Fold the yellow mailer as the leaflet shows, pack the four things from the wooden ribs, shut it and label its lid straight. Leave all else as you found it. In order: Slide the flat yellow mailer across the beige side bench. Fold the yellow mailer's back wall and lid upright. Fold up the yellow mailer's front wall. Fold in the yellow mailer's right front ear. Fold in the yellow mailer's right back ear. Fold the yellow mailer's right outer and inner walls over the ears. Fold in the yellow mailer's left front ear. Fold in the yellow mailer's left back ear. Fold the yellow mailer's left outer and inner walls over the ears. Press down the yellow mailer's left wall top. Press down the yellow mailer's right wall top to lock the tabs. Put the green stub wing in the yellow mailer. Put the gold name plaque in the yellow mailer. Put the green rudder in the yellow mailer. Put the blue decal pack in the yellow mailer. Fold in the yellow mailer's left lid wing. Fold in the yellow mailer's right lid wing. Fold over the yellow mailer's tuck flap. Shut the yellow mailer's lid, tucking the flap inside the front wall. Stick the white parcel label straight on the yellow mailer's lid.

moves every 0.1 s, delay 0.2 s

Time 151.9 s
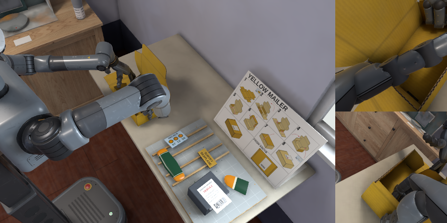C554 R472783452510599490431514571003t518528625i524548615m506547612r488542606e481663389 L436779501474596492408473472088t624499532i529395624m506393625r482393621e338728485

L533508490500493499500i500501501
L522505495i499505502
L509502500
Lm500498499
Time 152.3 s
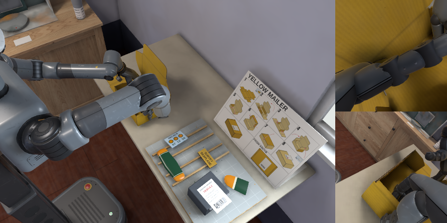C554 R472783452510599490431514571003t519528625i524549616m506547612r488541606e481663389 L448782493478597488414475455091t624499532i530390622m506394625r482393621e347732480

Rr500495495 L502502502m500497498
Rr500494494 L502502502500500500500m500496498
Rr500493494 Lm500495498
Rr501493494 Lm500495498
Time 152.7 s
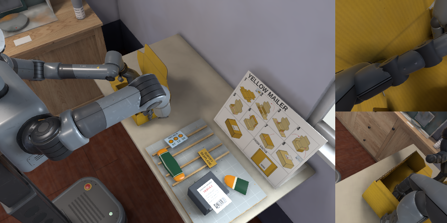C554 R472783452510599490431514571003t519528625i524549616m506546612r488541605e481663388 L449782493478597489414476455088t624499532i529394623m506394624r482393621e349732480

Rr501492493 Lm500496499
Lm500498500
Lm500500501
Lm500503502
Lm500505503
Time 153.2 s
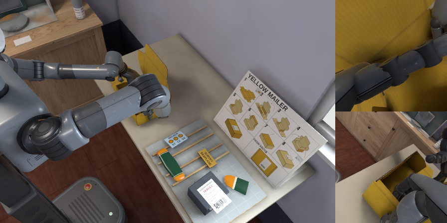C554 R472783452510599490431514571003t519528625i524549616m506546612r488540605e481663389 L449782493479597489414476455090t624499532i529394623m506390624r482393621e349732479

Lm500506502
hold
L499502502m500501498
L483501507499503502500m500496497
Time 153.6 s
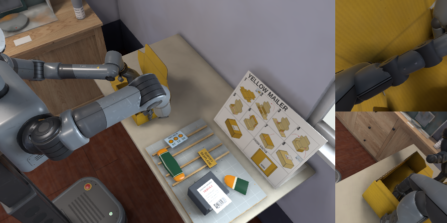C554 R472783452510599490431514571003t519528625i524549616m506546611r488540605e481663389 L449782493479597489414476455088t624499532i529394623m506395626r482393621e349732480

L467500515499506503500m500494496
L463499527499510502500m500493497
L468499535499513501500m500498500
L475497535500515497500
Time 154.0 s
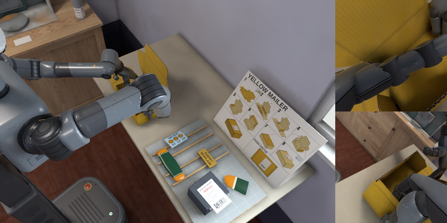C554 R472783452509599490431514571003t519528625i524549616m506546611r488540605e481663389 L442782496477597490412474459088t624499532i529394624m506394624r482393621e342731481

L480495530500516494500m500502502
L482494527501517492500
L483493526501517491500
L484494526500517491500
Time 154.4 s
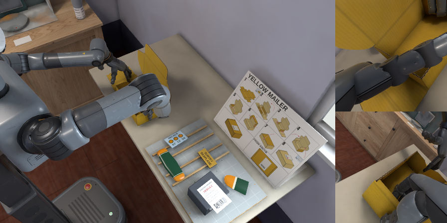C554 R472783452510599490431514571003t519528625i524549615m506546611r488540605e481663389 L429780510479598494405478480089t624499532i529394624m506392624r482393621e330726486

L485495526500517491500
L485495526501517492500
L487495524501515492500
L493497516500509495500
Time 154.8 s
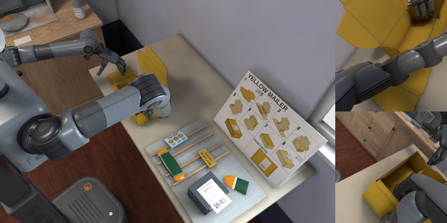C554 R472783452510599490431514571003t519528625i524549615m506546611r488540605e481663389 L422777521493600499400493505089t624499532i529394624m506393624r482393621e322720489

hold
hold
hold
hold
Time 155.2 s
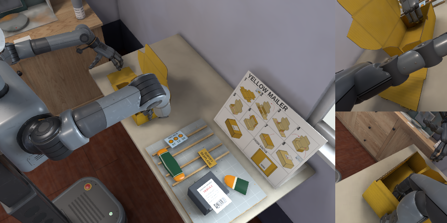C554 R472783452510599490431514571003t519528625i524549615m506546611r488540605e481663389 L418775528501600500402501520089t624499532i529394624m506393625r482393621e320717490

hold
L502502501
hold
L501502501
L501502501500501500500
hold
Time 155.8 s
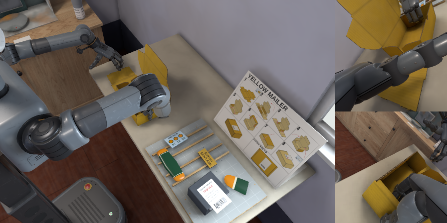C554 R472783452510599490431514571003t519528625i524549615m506546611r488540605e481663389 L419775528500600500402500520089t624499532i529394624m506393625r482393621e320718490

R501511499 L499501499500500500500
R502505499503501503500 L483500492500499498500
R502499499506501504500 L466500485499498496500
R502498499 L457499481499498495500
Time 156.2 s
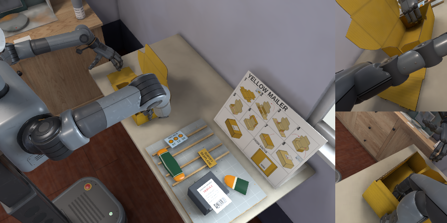C554 R472783452509599490431513571003t519528625i524549616m506546611r488540605e481663389 L417775527501600500402501520089t624499532i529394624m506393625r482393621e320718490

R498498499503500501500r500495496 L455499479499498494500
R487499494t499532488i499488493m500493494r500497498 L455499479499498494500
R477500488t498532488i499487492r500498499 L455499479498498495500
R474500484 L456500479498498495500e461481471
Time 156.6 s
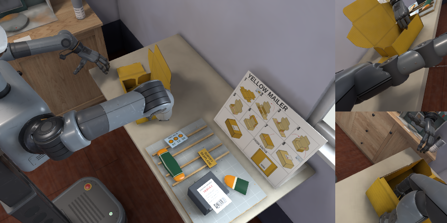C554 R472783451506600495431508572003t522529625i524551617m506545611r488537602e484664384 L399775519509600499402509517089t624499532i529394624m506393625r482393621e300714482

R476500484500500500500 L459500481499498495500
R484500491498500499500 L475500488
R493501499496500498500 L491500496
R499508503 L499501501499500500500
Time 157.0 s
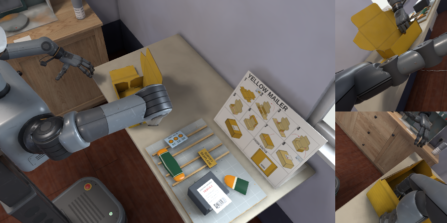C554 R461783445507600495431508571003t521529625i524551617m506545611r488537602e485663379 L381774511517599498402517513089t624499532i529394624m506393625r482393621e282707469

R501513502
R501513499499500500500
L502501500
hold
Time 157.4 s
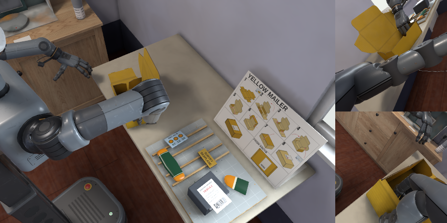C554 R460783446509599492431512571003t521528625i524550616m506545610r488536601e484662383 L380774511517598498402518513089t624499532i529394624m506393625r482393621e281706467

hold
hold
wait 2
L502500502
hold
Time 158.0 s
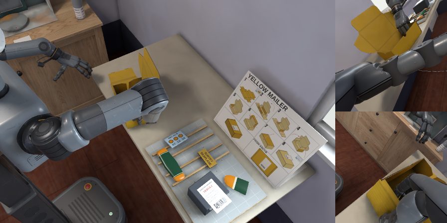C554 R460783446509599491431513571003t521528625i524550616m506544610r488536601e483661384 L380774511517598498402518513089t624499532i529394624m506393625r482393621e281706467

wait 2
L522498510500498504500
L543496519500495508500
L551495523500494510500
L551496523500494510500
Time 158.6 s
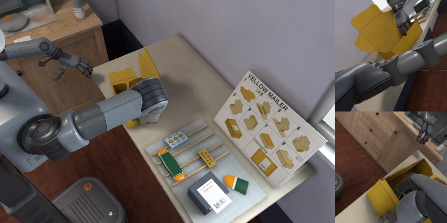C554 R460783446509599491431513571003t521528625i524550616m506544610r488536601e483661384 L383774512515599498402515512089t624499532i529394624m506393625r482393621e283706470

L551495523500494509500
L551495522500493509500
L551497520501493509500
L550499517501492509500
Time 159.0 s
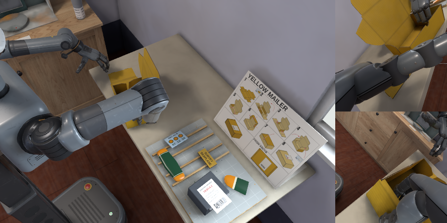C554 R460783446509599491431513571003t521528625i524550616m506544609r488536601e483661384 L404772521501600499400501504089t624499532i529394624m506393625r482393621e302711485

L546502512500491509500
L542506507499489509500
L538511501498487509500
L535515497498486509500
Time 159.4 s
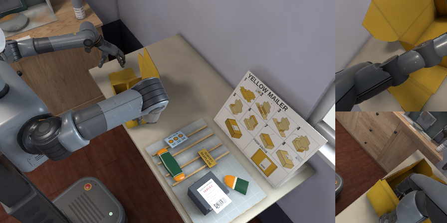C554 R460783446509599491431513571003t521528625i524550616m506544609r488536601e483661384 L422770527488599499401488493089t624499532i529394624m506393625r482393621e326716493

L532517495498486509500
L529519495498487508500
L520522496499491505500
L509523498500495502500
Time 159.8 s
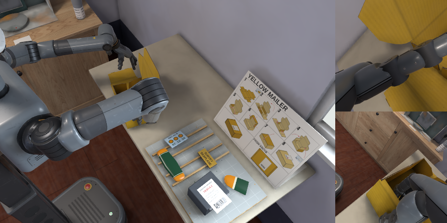C554 R460783446509599491431513571003t521528625i524550616m506544609r488536601e483661384 L438776526474596491408472473089t624499532i529394624m506393625r482393621e346718493

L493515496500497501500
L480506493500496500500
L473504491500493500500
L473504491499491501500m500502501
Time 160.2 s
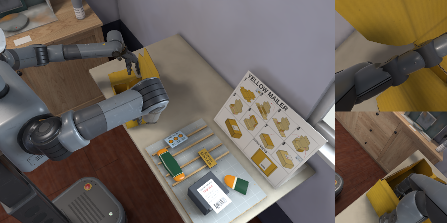C554 R460783446509599491431513571003t521528625i524550616m506544609r488536601e483661384 L442782524470595488412468464089t624499532i529394624m506392624r482393621e352720490

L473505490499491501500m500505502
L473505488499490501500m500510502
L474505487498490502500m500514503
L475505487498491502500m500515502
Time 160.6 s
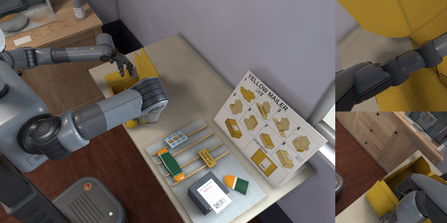C554 R460783446509599491431513571003t521527625i524549616m506545609r488537601e483661384 L431782520473595486417470454091t624499532i529394624m506389624r482393621e338723489

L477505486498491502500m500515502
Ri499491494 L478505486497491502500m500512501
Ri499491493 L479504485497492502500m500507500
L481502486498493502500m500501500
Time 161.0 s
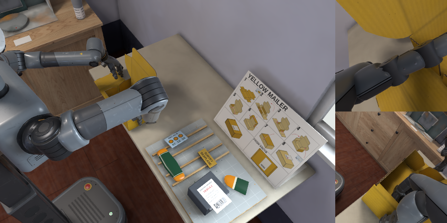C554 R460783445510599490430514570003t519525625i524545614m506544609r488540602e483661385 L420783515476595482424470442087t624499532i529394624m506397625r482393621e326725486

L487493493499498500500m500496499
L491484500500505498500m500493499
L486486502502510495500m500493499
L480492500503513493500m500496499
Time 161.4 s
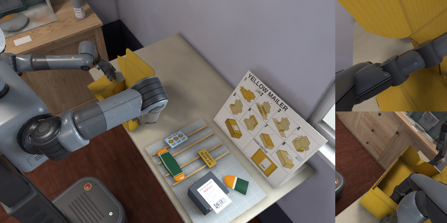C554 R460783445510599491430514570003t518524625i523544613m506544609r488541603e483661384 L413781510478595479430470435088t624499532i529394624m506395625r482393621e318725484

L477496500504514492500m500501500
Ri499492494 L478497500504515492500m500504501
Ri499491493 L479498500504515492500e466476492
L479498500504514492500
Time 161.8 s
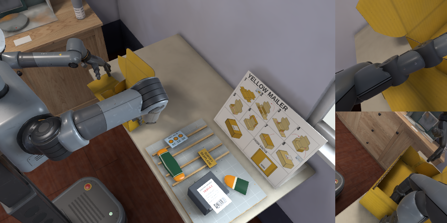C554 R460783445510599491430513570003t518524625i523544613m506544609r488541603e483661384 L404776511485598488417481448091t624499532i529394624m506389624r482393621e304719481

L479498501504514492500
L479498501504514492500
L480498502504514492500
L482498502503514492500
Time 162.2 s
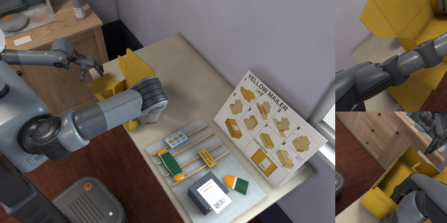C554 R460783445510599491430513570003t518524625i523544613m506544609r488541603e483661384 L396775510495600495407494465089t624499532i529394624m506393625r482393621e290708478

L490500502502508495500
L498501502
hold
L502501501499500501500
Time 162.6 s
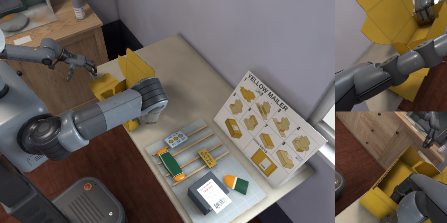C554 R460783446510599491430513570003t518524625i523544613m506544609r488541603e483661384 L387773511508600502401508485089t624499532i529394624m506393625r482393621e283695477

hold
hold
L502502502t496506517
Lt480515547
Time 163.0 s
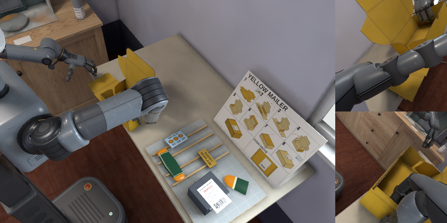C554 R460783446510599491430513570003t518524625i523544613m506544609r488541603e483661384 L387773511507600501401508485089t624499532i529394624m506393625r482393621e283694477

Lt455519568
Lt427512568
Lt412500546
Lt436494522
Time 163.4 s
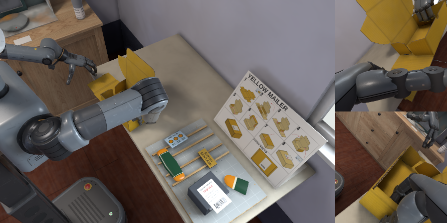C554 R460783446510599491430513570003t518524625i523544613m506544609r488541603e483661384 L387773511507600501401507485096t606514575i529394624m506393625r482393621e284695477

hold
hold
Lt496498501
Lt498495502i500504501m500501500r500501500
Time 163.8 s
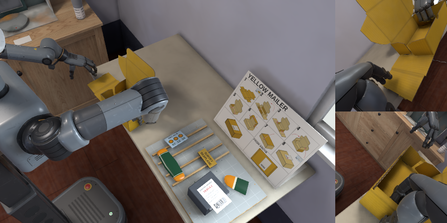C554 R460783446510599491430513570003t518524625i523544613m506544609r488541603e483661384 L387773511507600501401507485096t521514621i529394624m506393625r482393621e284695477

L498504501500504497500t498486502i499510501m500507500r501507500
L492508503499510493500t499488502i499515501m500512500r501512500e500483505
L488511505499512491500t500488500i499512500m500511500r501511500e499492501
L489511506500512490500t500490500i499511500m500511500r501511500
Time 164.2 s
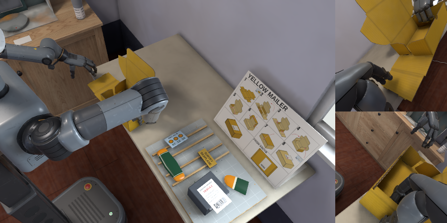C554 R460783446510599491430513570003t518524625i523544613m506544609r488541603e483661384 L387774511509600501401509487095t517508623i529399625m506395625r482395621e283693477

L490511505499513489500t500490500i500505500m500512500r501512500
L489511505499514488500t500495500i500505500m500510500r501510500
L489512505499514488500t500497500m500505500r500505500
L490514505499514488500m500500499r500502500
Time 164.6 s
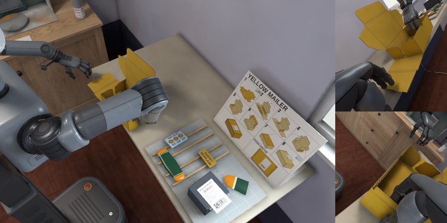C554 R460783446510599491430513570003t518524625i523544613m506544609r488541603e483661384 L381778513524597497403524505065t517493624i527414625m506410625r484410621e282697474

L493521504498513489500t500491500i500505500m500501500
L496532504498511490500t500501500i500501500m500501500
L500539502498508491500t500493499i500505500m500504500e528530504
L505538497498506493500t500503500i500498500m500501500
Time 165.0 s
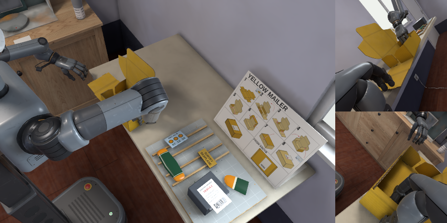C554 R460783446510599491430513570003t518524625i523544613m506544609r488541603e483661384 L377784514541591489413542524057t517489624i527417625m506414624r484416621e286714468

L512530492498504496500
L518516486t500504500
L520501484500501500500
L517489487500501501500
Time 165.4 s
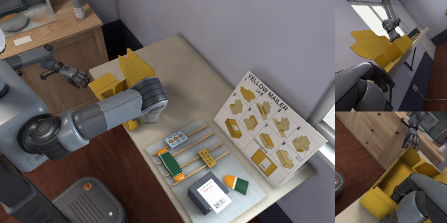C554 R460783446510599491430513570003t518524625i523544613m506544609r488541603e483661384 L379799512550585481421553530054t517488624i527418625m506417624r484416621e298726469

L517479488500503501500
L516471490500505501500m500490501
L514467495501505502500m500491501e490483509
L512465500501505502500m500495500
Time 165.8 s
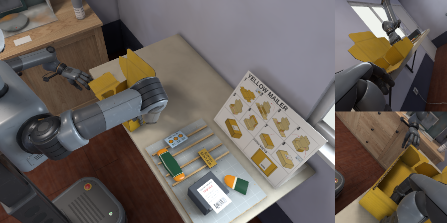C554 R460784445510599491430514570003t518523625i523543612m506543608r488540603e483661384 L384794507551584480422554531054t517490624i527417625m506421624r484416621e296726467

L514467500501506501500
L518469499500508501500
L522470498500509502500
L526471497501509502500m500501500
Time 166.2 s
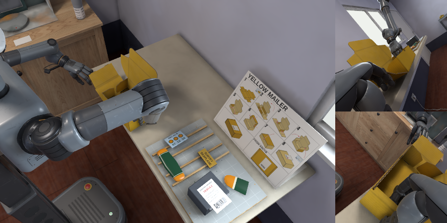C554 R460784445509599491431513571003t518523625i523543612m506543608r488539603e483662383 L390780505547585477424552538058t517490624i527417625m506414625r484416621e293720471

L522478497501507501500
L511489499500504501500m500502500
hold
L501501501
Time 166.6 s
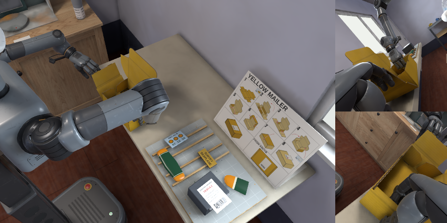C554 R460784445509599491431513571003t518523625i523543612m506543608r488539603e483662384 L399768503542587473428550548058t517490624i527417625m506414625r484416621e298717478

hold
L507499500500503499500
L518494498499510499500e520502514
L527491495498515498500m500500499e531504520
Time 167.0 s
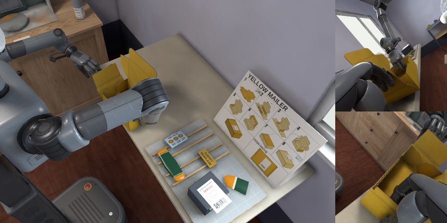C554 R460784446510599491431513571003t518523625i523543612m506543608r488539603e483662384 L400767503541587472428550549057t517490624i527417625m506416625r484416621e298717478

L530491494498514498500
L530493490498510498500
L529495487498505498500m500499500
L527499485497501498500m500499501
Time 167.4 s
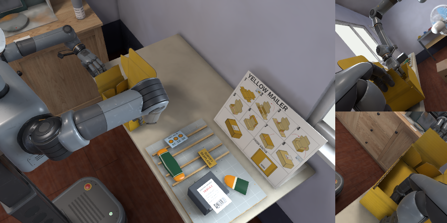C554 R460784446510599491431513571003t518523625i523543612m506543608r488539603e483662384 L409763500538585463440553559056t517490624i527417625m506417624r484416621e309718485

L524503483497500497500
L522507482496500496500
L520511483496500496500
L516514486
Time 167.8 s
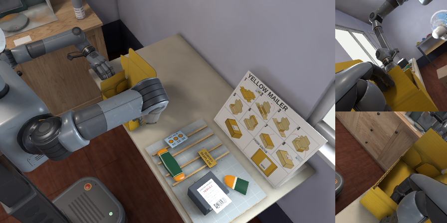C554 R460784446510599491431513571003t518523625i523543612m506543608r488539603e483662384 L420762493539582458445558560057t517490624i527417625m506416625r484416621e317723485

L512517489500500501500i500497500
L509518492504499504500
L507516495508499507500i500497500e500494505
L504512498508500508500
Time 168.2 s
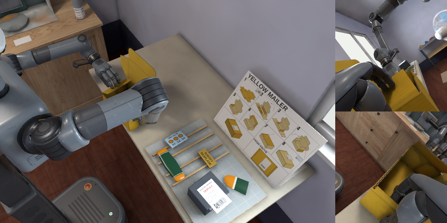C554 R460784446510599491431513571003t518523625i523543612m506543608r488539603e483662384 L426767486541579455447561558056t517490624i527418625m506416625r484416621e321727482

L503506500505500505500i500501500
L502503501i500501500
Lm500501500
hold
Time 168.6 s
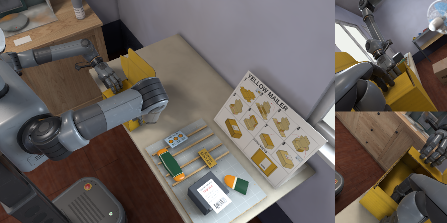C554 R460784446510599491430514571003t518523625i523543612m506543608r488540603e483661384 L427772484535586463442551563057t517490624i527416625m506416624r484416621e321725484

hold
L503505502504501504500t500495500i499505500m500505500r500505500
L505507502507503507500t500489500i499511500m500511500r501510500
L506508503508504508500t500488500i499512500m500508500r501512500
L506508503508503508500t500489500i500498500m500498500r501512500
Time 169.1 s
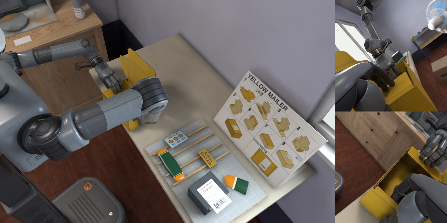C554 R460784446510599491431514571003t518523625i523543612m506543608r488540603e483661384 L428773484533588465441548565056t517489624i527417625m506416624r484417621e322725485

L504508503508501508500t500501500i500501500m500501500r500505500
L503508503508501507500t500498499i500505499m500502499
L502507502507500506500t500498499i500506499
L501507502505500505500t500496499i500505499m500504499r500502499
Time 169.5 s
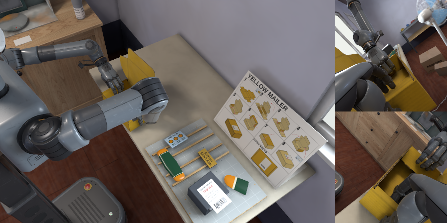C554 R460784446510599491431514571003t518523625i523543612m506543608r488540603e483661384 L429775485521594475440533573042t517479624i526422625m506419625r485428622e326722488

L500506503505500505500t500497500i500504500
L500506503505500505500t500497500i500504500r500501500
L500504503i500504500m500502501
Lt500498500i500504500m500502501
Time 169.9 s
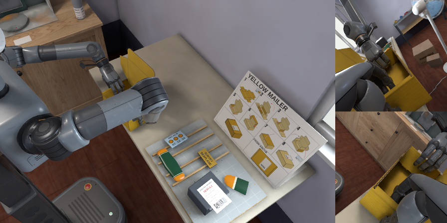C554 R460784446510599491431514571003t518523625i523543612m506543608r488540603e483661384 L428778486514598484438521576034t517477623i526427624m506425624r485429621e327720490

Lt500498500i500504500m500503501
Lt500497500i500505500m500503500r500501500
hold
R501501501500500500500 L501501501t500497499i500505499m500503499
